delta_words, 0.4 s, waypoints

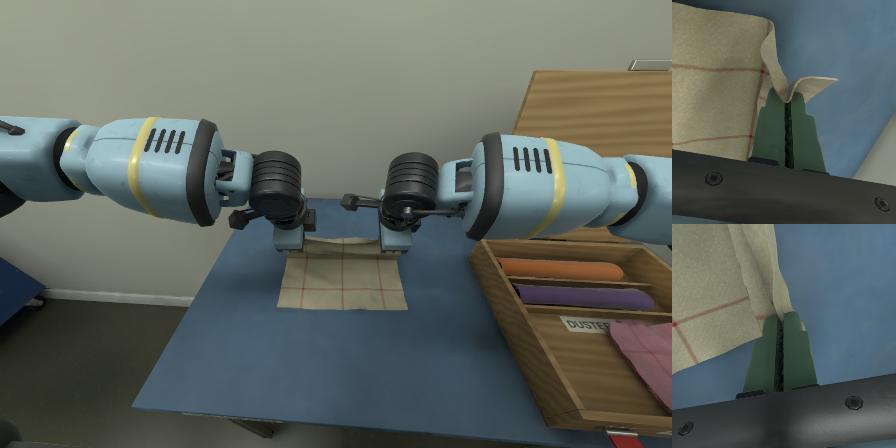R 108 361 350, 2 91 40, 2 -40 91, 3. L -82 360 352, 1 92 40, 2 -40 92, 2. Base. Head 5 42. Camera 449, 0 67 74, 100 0 0

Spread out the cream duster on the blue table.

R down 21 near 45 tipaway 11 tipright 1 open 3 L left 1 down 19 near 46 tipaway 10 open 2 B500500500 E499500
